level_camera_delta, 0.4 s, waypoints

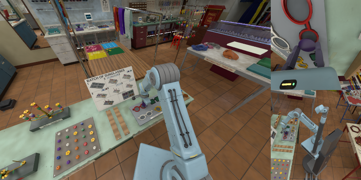R 73 673 498, 0 100 0, -48 1 88, 46. Base. Head 15 46. Camera 713, 0 72 70, 100 0 0

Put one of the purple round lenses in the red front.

R430504468500500500496 B500500500 E499500
